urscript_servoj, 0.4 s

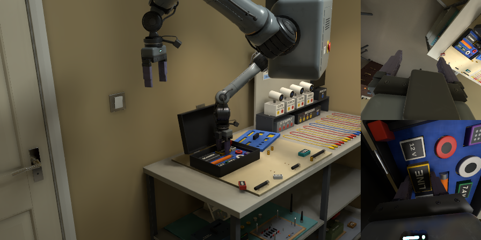R joints 49 43 -94 74 -50 -19 48, 418 -313 52, 0 0 -100, -92 38 0, 47. L joints -38 136 45 113 -72 30 149, 448 291 545, 0 0 -100, 0 -100 0, 94. Torso joints 749. Base. Camera -228 1445 803, 43 -85 -29, -90 -44 -4
servoj([0.8612, 0.7507, -1.6331, 1.2936, -0.8789, -0.3318, 0.8311]) # right
rq_move(127) # right
servoj([-0.6670, 2.3695, 0.7873, 1.9748, -1.2597, 0.5225, 2.6059]) # left
rq_move(0) # left
set_torso([0.749])
set_base([0.000, 0.000, 0.0000])

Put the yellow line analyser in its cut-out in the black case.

servoj([0.8590, 0.7448, -1.6338, 1.2849, -0.8751, -0.3305, 0.8278]) # right
rq_move(86) # right
set_base([0.000, 0.000, -0.0001])
